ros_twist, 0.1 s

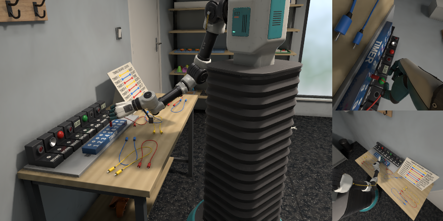R 453 -482 818, 32 -85 -42, 94 34 3, 12, tips 17 28 106, 17 66 108, 6 43 74, -10 40 65, -21 39 59. Base. Camera 957 726 1307, -54 -77 -34, -81 58 -3

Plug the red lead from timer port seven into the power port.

twist: {linear: {x: 0.004, y: -0.001, z: 0.003}, angular: {x: 0.00, y: 0.00, z: 0.00}}
gripper: {position: 0.012}
thumb: {thumb_x: 0.000, thumb_y: 0.000, thumb_z: 0.000}
index: {index_x: 0.000, index_y: 0.000, index_z: 0.000}
middle: {middle_x: 0.000, middle_y: 0.000, middle_z: 0.000}
ring: {ring_x: 0.000, ring_y: 0.000, ring_z: 0.000}
little: {little_x: 0.000, little_y: 0.000, little_z: 0.000}
cmd_vel: {linear: {x: 0.000, y: 0.000}, angular: {z: 0.00}}
